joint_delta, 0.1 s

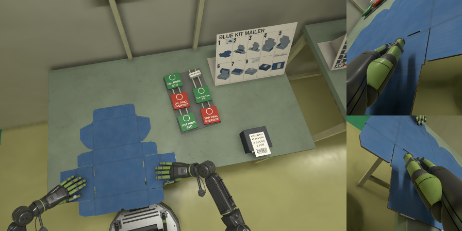R joints -9 57 3 109 103 -72 -70, 336 -282 784, 6 22 -97, 19 95 23, 21, tips 55 104 74, 28 140 100, 3 138 116, -18 143 100, -40 123 85. L joints -10 57 -4 120 87 -55 -45, 354 235 782, 11 -18 -98, -45 87 -21, 22, tips 55 -104 75, 26 -139 102, 7 -143 112, -17 -137 105, -40 -123 85. Torso joints 356. Base. Camera 252 -264 1945, 33 -7 -94, -21 -98 0

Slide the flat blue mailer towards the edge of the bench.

R437499526567483528525496t499500500i499503497m501489507r500501498l500500500 L623473447383557440418499t501500500i500497496m499503503r499493493l500500499 B500500500
